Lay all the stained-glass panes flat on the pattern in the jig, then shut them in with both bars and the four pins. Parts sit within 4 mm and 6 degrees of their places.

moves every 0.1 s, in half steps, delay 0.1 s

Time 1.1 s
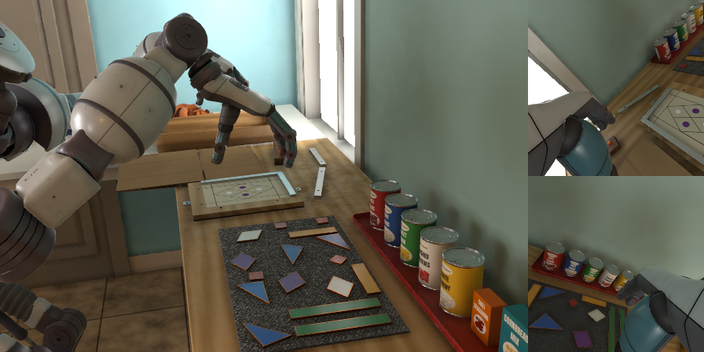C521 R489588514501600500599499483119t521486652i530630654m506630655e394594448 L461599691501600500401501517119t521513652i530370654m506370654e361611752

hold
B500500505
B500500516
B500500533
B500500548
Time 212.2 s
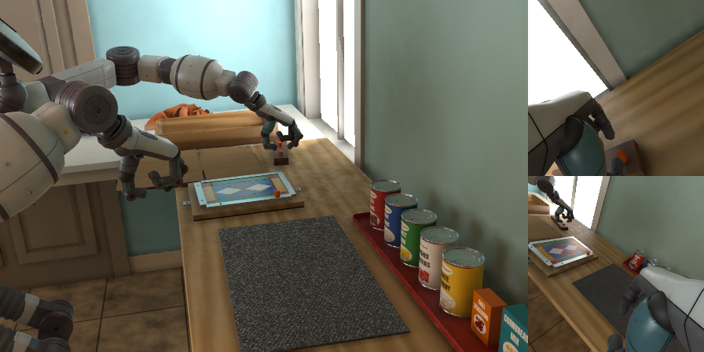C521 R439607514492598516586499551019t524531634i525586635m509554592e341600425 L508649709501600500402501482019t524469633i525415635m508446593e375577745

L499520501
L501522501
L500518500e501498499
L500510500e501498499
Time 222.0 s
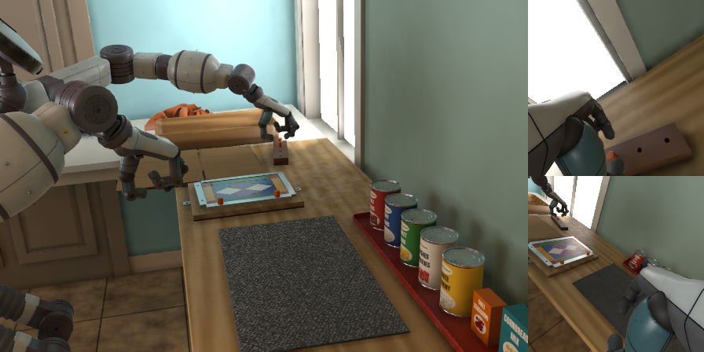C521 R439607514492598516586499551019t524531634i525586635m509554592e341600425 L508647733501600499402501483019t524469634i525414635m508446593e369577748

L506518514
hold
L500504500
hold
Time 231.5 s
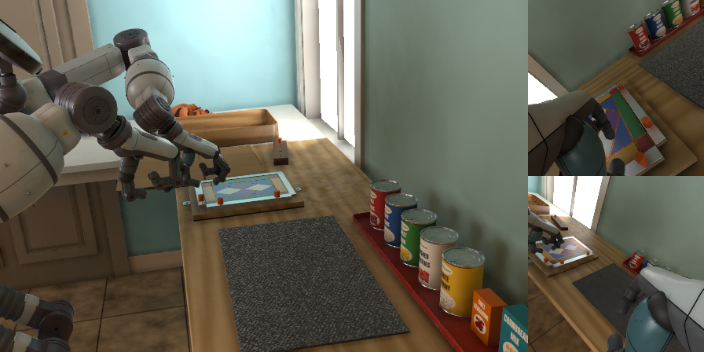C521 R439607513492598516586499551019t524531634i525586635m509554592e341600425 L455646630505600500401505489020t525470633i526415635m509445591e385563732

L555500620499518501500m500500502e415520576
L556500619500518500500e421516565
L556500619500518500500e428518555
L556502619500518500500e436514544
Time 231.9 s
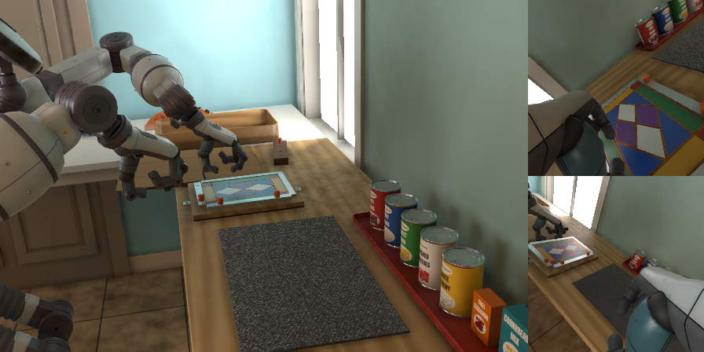C521 R439607514492598516586499551019t524531634i525586635m509554592e341600425 L466646656504600500400504503019t525470633i526415635m509446593e369566746

L556500619500518500500
L556502619500518500500
L556496619500518500500e469512520
L555500618500518500500e477510514
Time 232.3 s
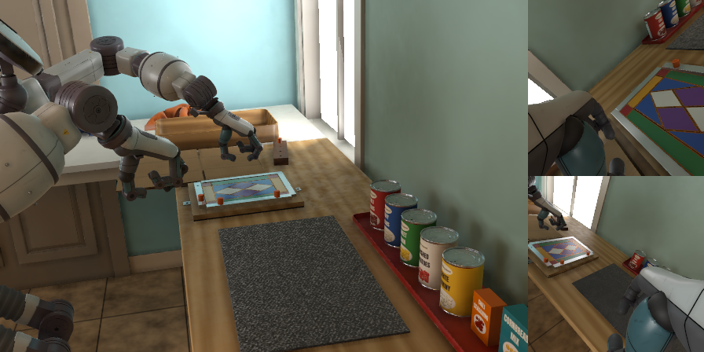C521 R439607514492598516586499551019t524531634i525586635m509554592e341600425 L478646681503600499401503516019t525470633i526415635m509445593e359569752

L556498616500518500500
L556504619501518501500
L557500620501520501500
L556502619501520501500e518532496
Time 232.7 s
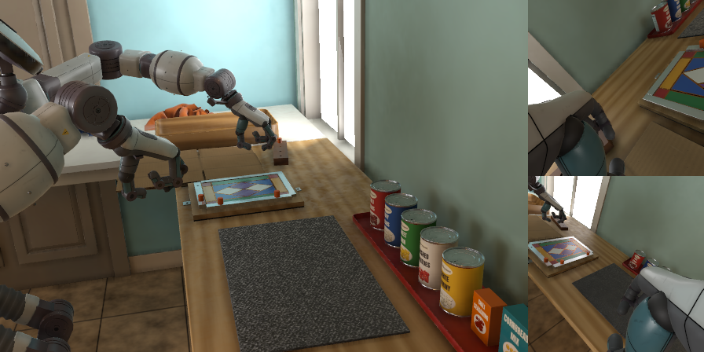C521 R439607514492598516586499551019t524531634i525586635m509554592e341600425 L490645706502600499405502530019t525470633i526415635m509445593e359575753

L556500616500518500500e527534490
L556498616501518499500e535534485
L556500616503518500500e551536475
L553502611503518500500e562536466
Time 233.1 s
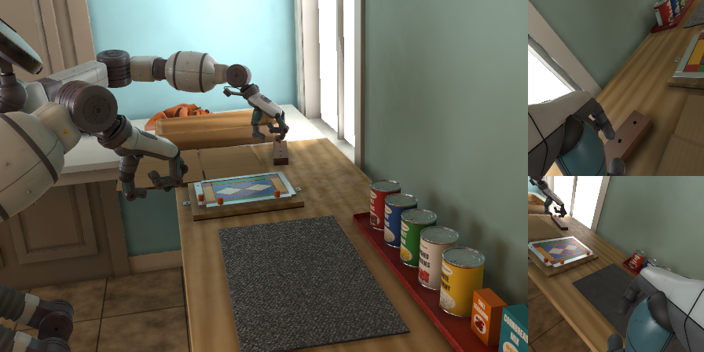C521 R439607514492598516586499551019t524531634i525586635m509554592e341600425 L502645731501600499409501542019t525470633i526415635m509445593e367582750

L545506591503514500500e560528463
L532514567503510500500
L517516537
L506518514503502500500
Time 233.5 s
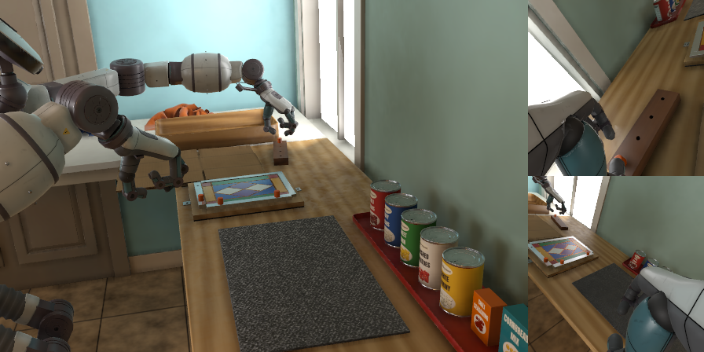C521 R439607514492598515586499551019t524531634i525586635m509554592e341600425 L509648746501600499413501549019t525470633i526415635m509445593e378588743

L500510503
L500504500
hold
hold
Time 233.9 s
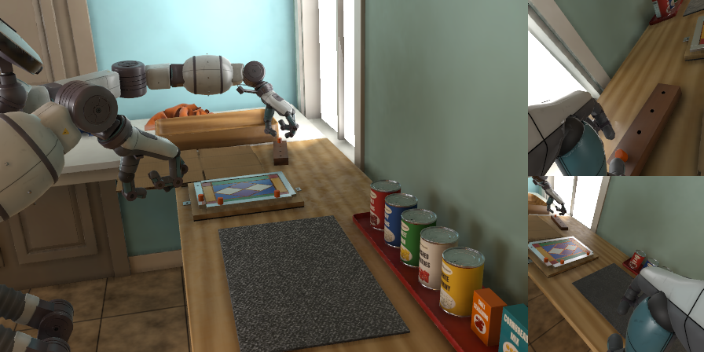C521 R439607514492598516586499551019t524531634i525586635m509554592e341600425 L509649747501600500413501550019t525470633i526415635m509445593e378589743

L497502500
L496504501
L496514501
L499522499
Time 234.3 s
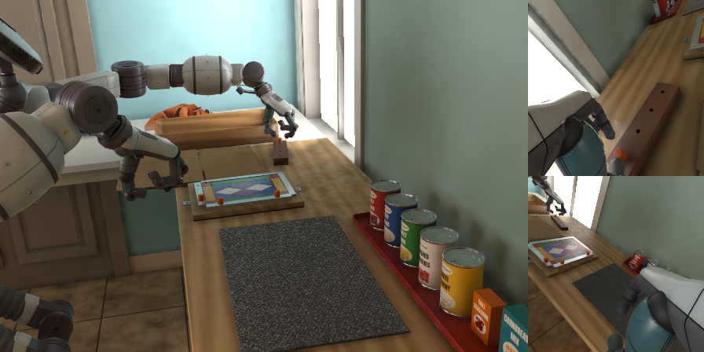C521 R439607514492598516586499551019t524531634i525586635m509554592e341600425 L508650747501600500413501550019t525470633i526415635m509445593e377589744

L500522500
L501516499
L500508500
hold
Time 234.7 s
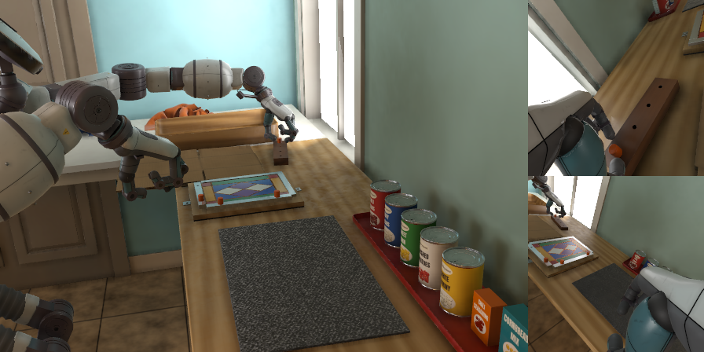C521 R439607514492598516586499551019t524531634i525586635m509554592e341600425 L509654746501600500413501550019t525470633i526415635m509445593e378591744

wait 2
Lt500498500i500502500
Lt499495500i500505500
Li500505500
Lt500496500i501505500
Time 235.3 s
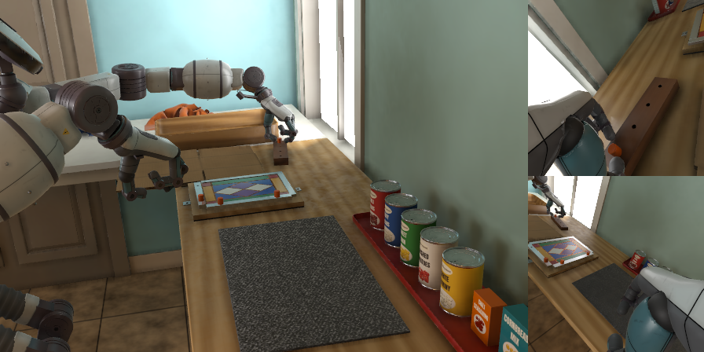C521 R439607514492598516586499551019t524531634i525586635m509554592e341600425 L508654747501600500413501550014t524466633i526419636m509445593e377591744

Li501505500
Li500505500
Lt500498500i500505500
Lt500497500i501505500
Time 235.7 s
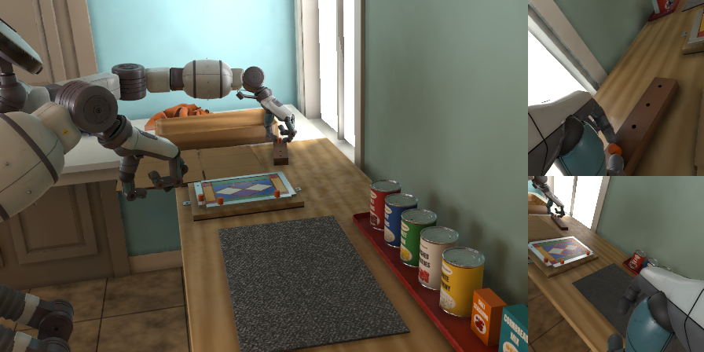C521 R439607514492598516586499551019t524531634i525586635m509554592e341600425 L508654747501600500413501550008t524464633i526424636m509445593e377591744

Lt500497500i501505500
Lt500496500i501505500
Lt500501500i500501500
Lt500498498i500503498m500500499
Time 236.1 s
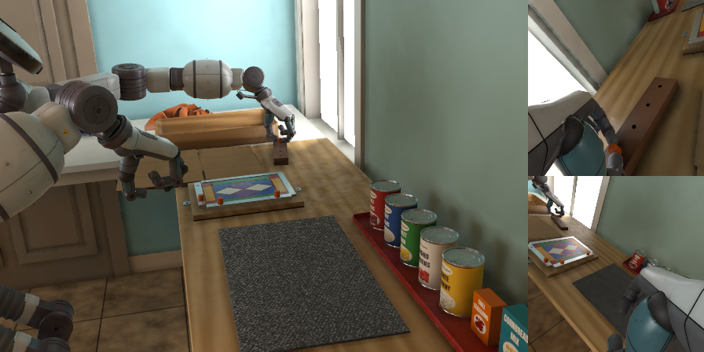C521 R439607514492598516586499551019t524531634i525586635m509554592e341600425 L508654747501600500413501550004t524461634i527428636m509445593e377591744

Lt501494497i501505497m500501496
Lt501491496i501507496
Lm500500496
L500494500t501492497i501508496m500500496
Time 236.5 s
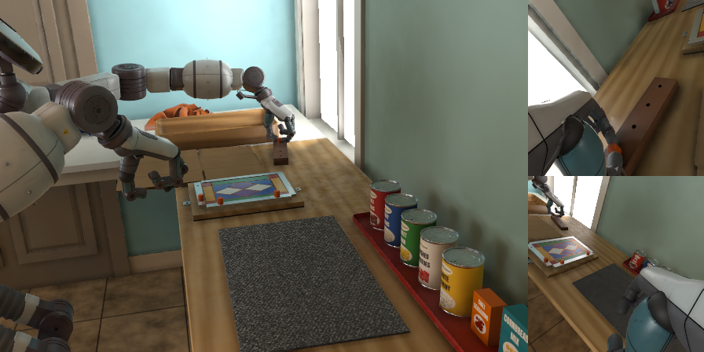C521 R439607514492598516586499551019t524531634i525586635m509554592e341600425 L508654747501600500413501550002t524460632i527429635m509446589e377591744

L500484500m500500496
L501464499m500500496e497476500
L499448496m500500496
L487444479
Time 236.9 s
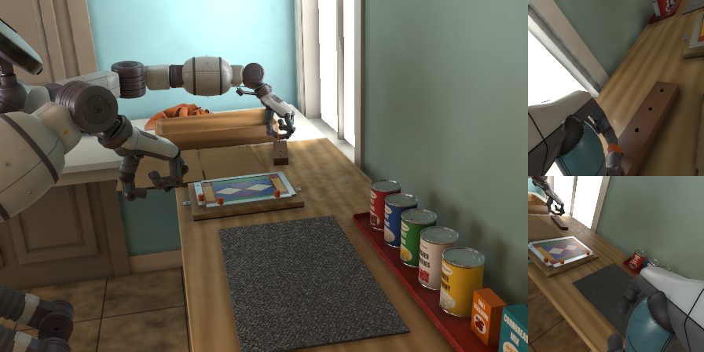C521 R439607514492598516586499551019t524531634i525586635m509554592e341600426 L508648746501600500413501550002t524460632i527429635m509446584e377588744

L472452460m500500496
L454472433
L441488412499500499500e432476539
L433498398m500499498e429472536
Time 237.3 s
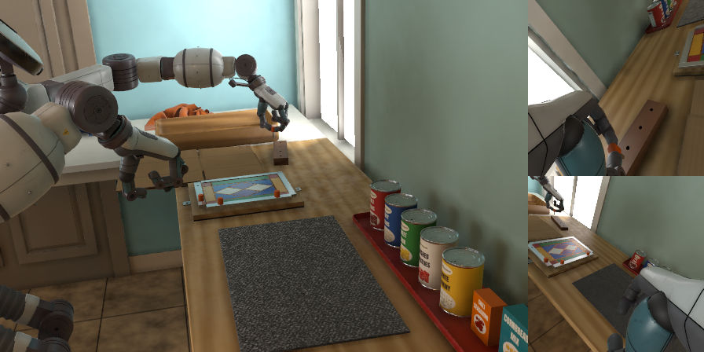C521 R439607514492598516586499551019t524531634i525586635m509554592e341600426 L500641733501600501413501549002t524460632i527429635m509446580e366582751

L430500395499500499500
L430502392
L430500392497500500500
L430500392e459484515
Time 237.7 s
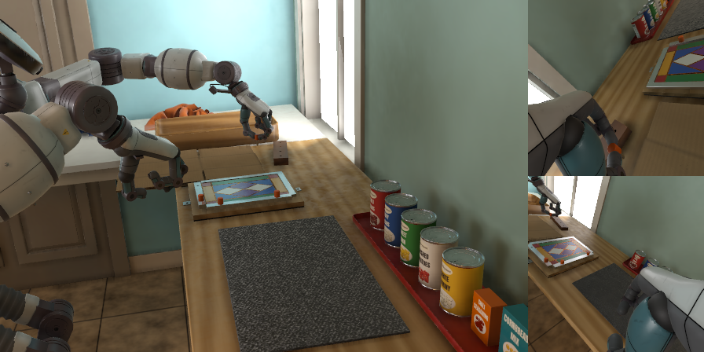C521 R439607514492598516586499551019t524531634i525586635m509554592e341600425 L485641711503600500413502549002t524460632i527429635m509445579e354578756

L430500395497500500500e466478511
L431500394e476482507
L430502392497500500500e480486506
L431502394e484486504
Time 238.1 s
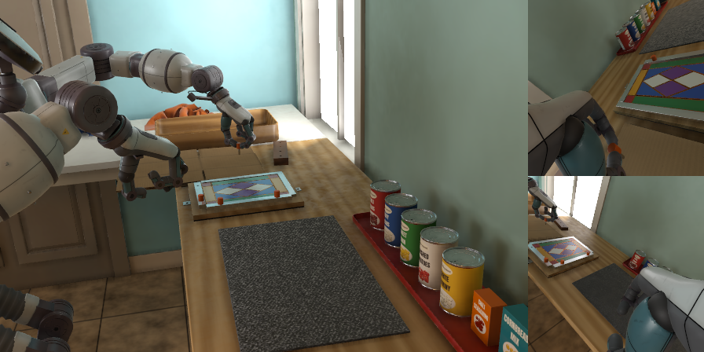C521 R439607514492598516586499551019t524531634i525586635m509554592e341600425 L470641688504600500413503549002t524460632i527429635m509445579e349574758

L430498395497502500500e496486499
L431498394e503488497
L431500394499500499500e507486496
L431502396e517492492
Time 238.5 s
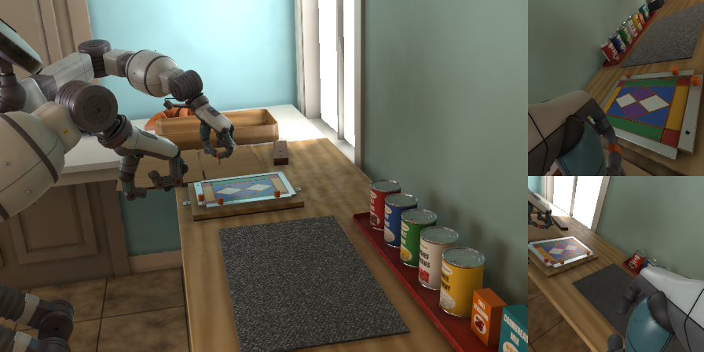C521 R439607514492598516586499551019t524531634i525586635m509554592e341600426 L455641665505600499413505549002t524460632i527429635m509445579e349571757

L435502401e524494490
L449512421e527498490
L463522443497502500500e521500490
L480524472e511504494
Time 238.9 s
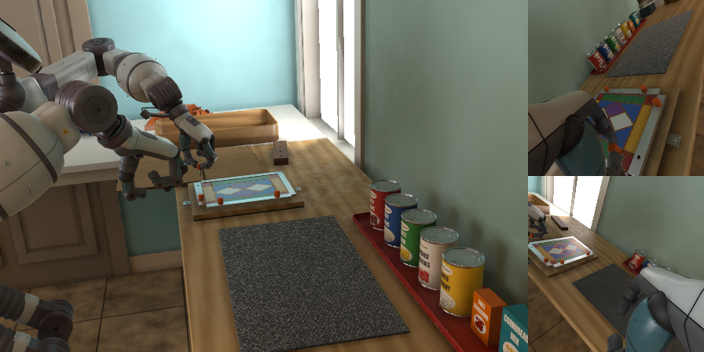C521 R439607513492598516586499551019t524531634i525586635m509554592e341600425 L444643648505600498413505549002t524460632i527429635m509445579e354570755

Re500500500 L493520490e507512499
L499508499500500500500e503504500
L500506500
hold
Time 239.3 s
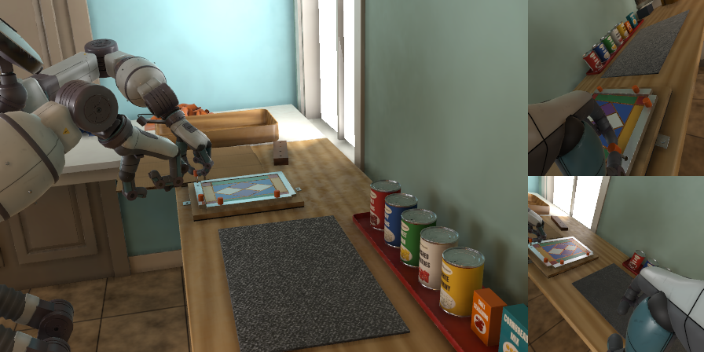C521 R439607514492598516586499551019t524531634i525586635m509554592e341600426 L443646647505600498413505549002t524460632i527429635m509445579e355571755

hold
L500500500
L500502500
L500504500497500500500
L500508500
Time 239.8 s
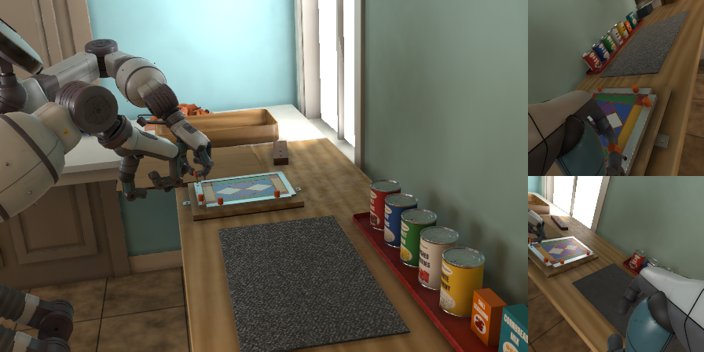C521 R439607514492598516586499551019t524531634i525586635m509554592e341600425 L443646647505600498413505550002t524460632i527429635m509445579e355572755

L500508500
L500510500
L501510499
L500512500
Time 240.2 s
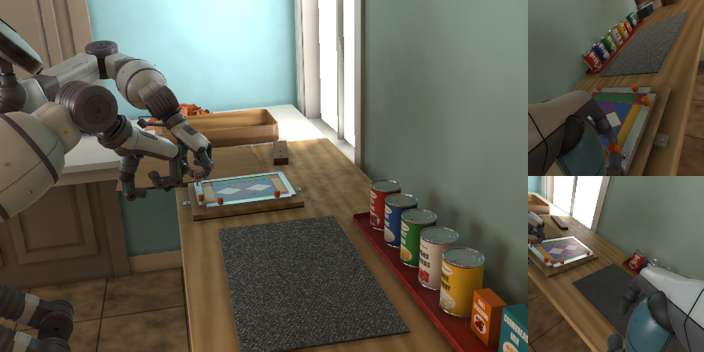C521 R439607514492598516586499551019t524531634i525586635m509554592e341600425 L443648647505600497413506549002t524460632i527429635m509445579e355573755

L501510501
L501510501
L500510500
L500512500
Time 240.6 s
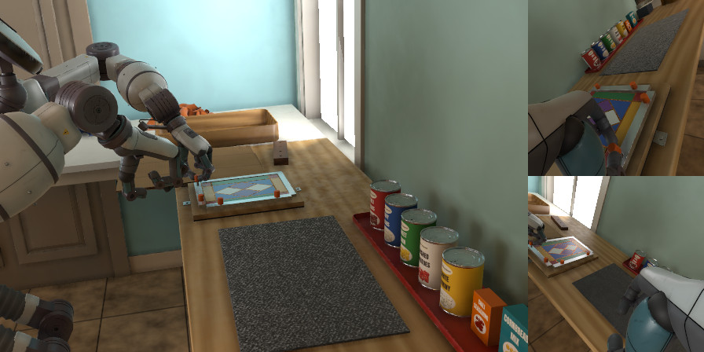C521 R439607514492598516586499551019t524531634i525586635m509554592e341600425 L444650647505600497413506549002t524460632i527429635m509445579e355574755

L500510500
L500510500
L500508500
hold
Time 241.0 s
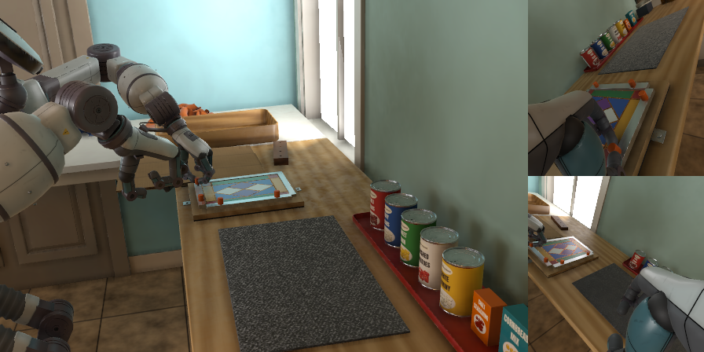C521 R439607514492598516586499551019t524531634i525586635m509554592e341600425 L444653647505600497413506549002t524460632i527429635m509445579e356576755

L500502500
hold
hold
Lt501494498i501506497
L500502500t500498499i500502499
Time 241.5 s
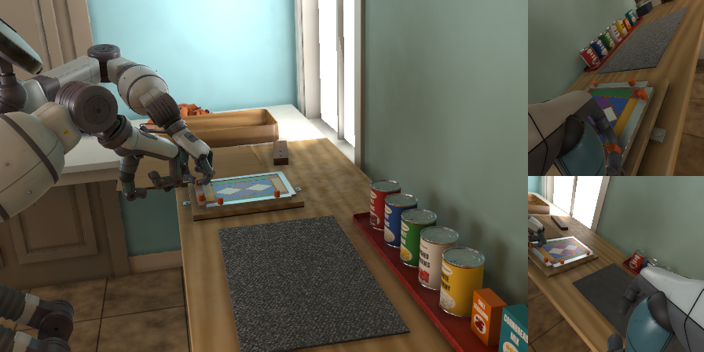C521 R439607514492598516586499551019t524531634i525586635m509554592e341600425 L444653647505600497413506549002t524460632i527429635m509445579e356576755

Lt500501500i500499500
hold
Lt500501500i500499500
L500498500t500501500
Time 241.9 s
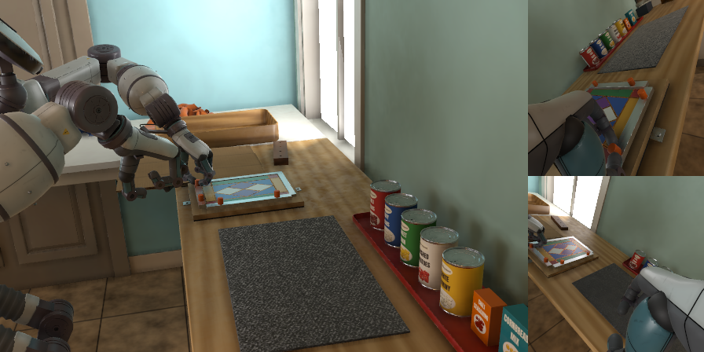C521 R439607514492598516586499551019t524531634i525586635m509554592e341600425 L444653647505600497413506549005t524461633i527428635m509445579e356576755

L500492500t500503500i499497500
L500484500t501507501i499491499m500501504
L497466503t501510502i499487500m500501508e489480503
L494446508t500511502i498487500m500502509e479466504
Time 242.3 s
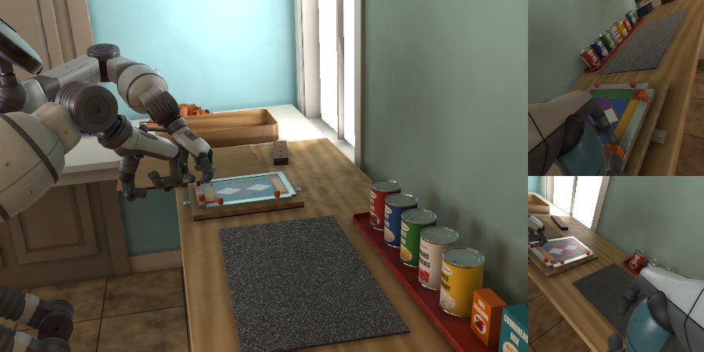C521 R439607514492598516586499551019t524531634i525586635m509554592e341600425 L443650647505600497413506549015t524468633i526420635m509446582e355574755

L481426527t499510503i498489500m500500508
L467416549i499492500m500499506
L450408572t500502500m500499504
L436410586t501499497i500498500m500500503e374514538
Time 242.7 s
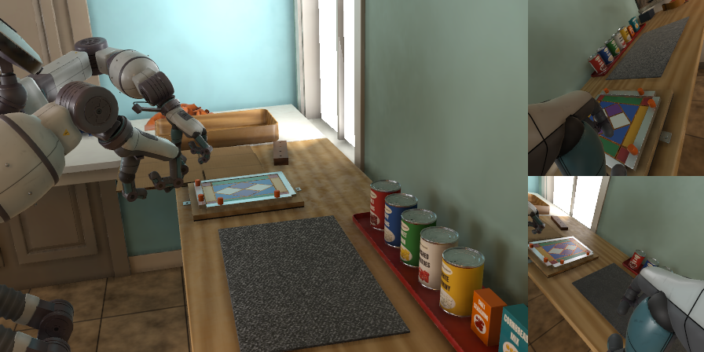C521 R439607513492598516586499551019t524531634i525586635m509554592e341600425 L437633656506600497413506549030t523477636i525408635m509446591e339569760

L423424590e365534535
L420442587m500500501e370548528
L423456579e384548516
L430464566
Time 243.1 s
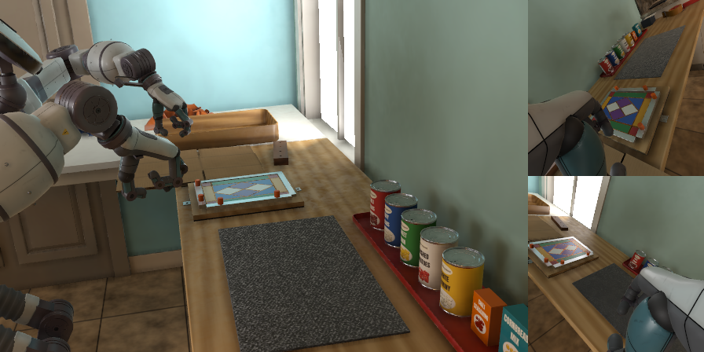C521 R439607514492598516586499551019t524531634i525586635m509554592e341600425 L421619674506600497413507549029t524476633i525407635m509446593e312578766

L452476545
L474488523
L491498508
L500500503501500501500
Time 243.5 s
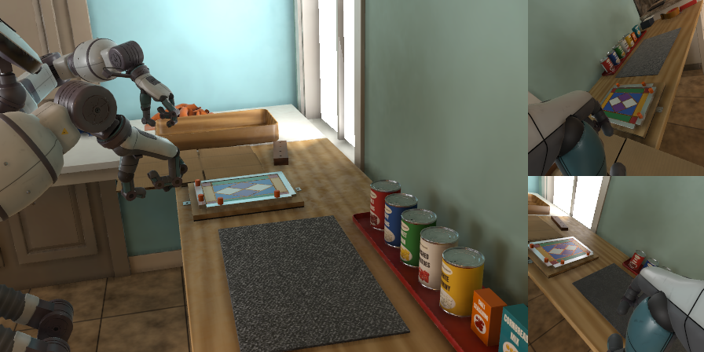C521 R439607514492598516586499551019t524531634i525586635m509554592e341600425 L414616681506600497413506549029t524476633i525407635m509446593e301582767

hold
L500500500
hold
hold
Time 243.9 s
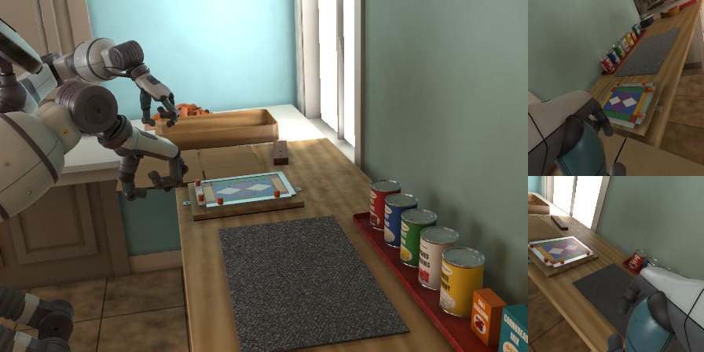C521 R439607514492598516586499551019t524531634i525586635m509554592e341600425 L414616681505600497413506549029t524476633i525407635m509446593e302582767

hold
hold
hold
hold
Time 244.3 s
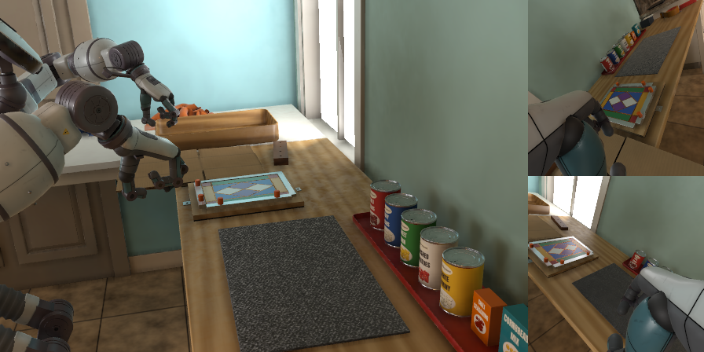C521 R439607514492598516586499551019t524531634i525586635m509554592e341600425 L414616681505600497413506549029t524476633i525407635m509446593e302582767

hold
hold
hold
hold
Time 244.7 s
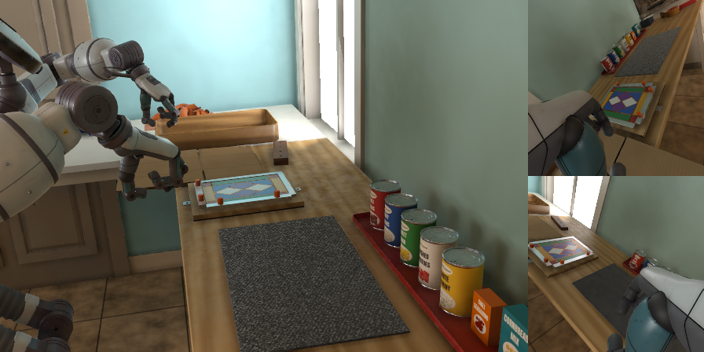C521 R439607514492598516586499551019t524531634i525586635m509554592e341600425 L414616681505600497413506549029t524476633i525407635m509446593e302582767

done
